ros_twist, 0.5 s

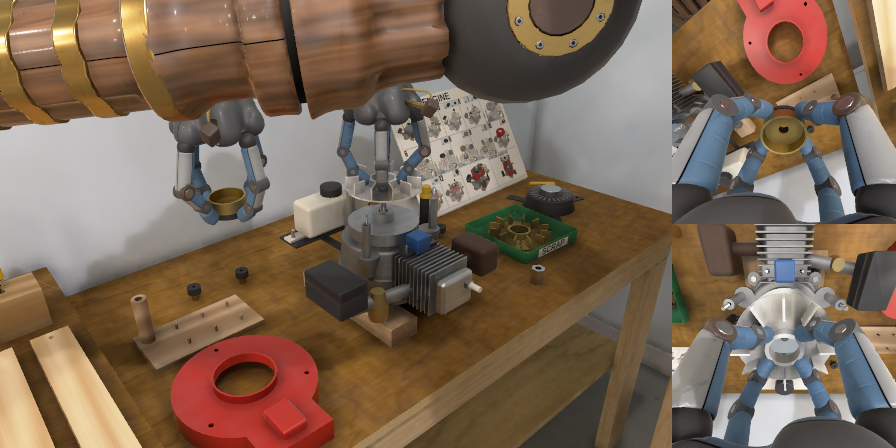R 617 -6 994, 0 0 -100, 58 81 0, 43, tips 0 -31 178, 32 -1 178, 1 32 177, -31 0 177. L 577 295 1028, 0 0 -100, -42 91 0, 45, tips 0 32 177, 32 0 177, 0 -32 177, -32 1 177. Base. Camera -173 508 1373, 79 -41 -45, -48 -88 -4

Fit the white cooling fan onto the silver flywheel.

right_twist: {linear: {x: 0.000, y: 0.001, z: -0.080}, angular: {x: 0.00, y: 0.00, z: 0.00}}
right_gripper: {position: 0.028}
right_thumb: {thumb_x: 0.000, thumb_y: 0.000, thumb_z: 0.000}
right_index: {index_x: 0.000, index_y: 0.000, index_z: 0.000}
right_middle: {middle_x: 0.000, middle_y: 0.000, middle_z: 0.000}
right_ring: {ring_x: -0.001, ring_y: -0.002, ring_z: 0.001}
left_twist: {linear: {x: 0.000, y: 0.000, z: 0.000}, angular: {x: 0.00, y: 0.00, z: 0.00}}
left_gripper: {position: 0.030}
left_thumb: {thumb_x: 0.000, thumb_y: 0.000, thumb_z: 0.000}
left_index: {index_x: 0.000, index_y: 0.000, index_z: 0.000}
left_middle: {middle_x: 0.000, middle_y: 0.000, middle_z: 0.000}
left_ring: {ring_x: 0.000, ring_y: 0.000, ring_z: 0.000}
cmd_vel: {linear: {x: 0.000, y: 0.000}, angular: {z: 0.000}}
